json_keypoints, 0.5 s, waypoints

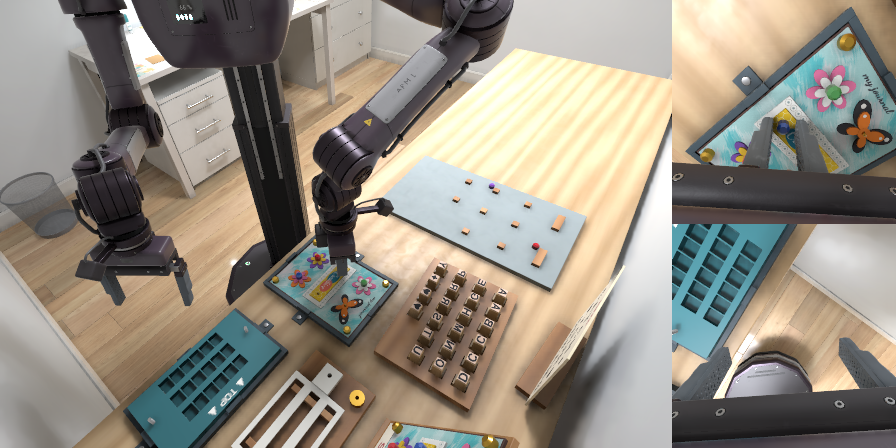R 519 -104 110, 17 -6 -98, -1 -100 6, 110. L 404 223 36, 0 0 -100, 99 10 0, 22. Base. Camera 876 243 646, -69 -4 -72, 0 100 -5
{"right": {"points": [498.4, -96.8, 227.9, 519.5, -38.7, 106.2, 518.5, -168.5, 113.5]}, "left": {"points": [404.3, 223.5, 155.7, 425.2, 225.4, 35.7, 383.6, 221.1, 35.7]}, "base": [0.0, 0.0, 0.000]}

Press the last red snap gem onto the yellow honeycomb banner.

{"right": {"points": [498.3, -97.1, 227.7, 519.4, -39.0, 106.0, 518.4, -168.8, 113.4]}, "left": {"points": [396.3, 298.2, 196.2, 419.0, 294.1, 76.2, 373.7, 301.2, 76.1]}, "base": [0.0, -0.1, 0.000]}
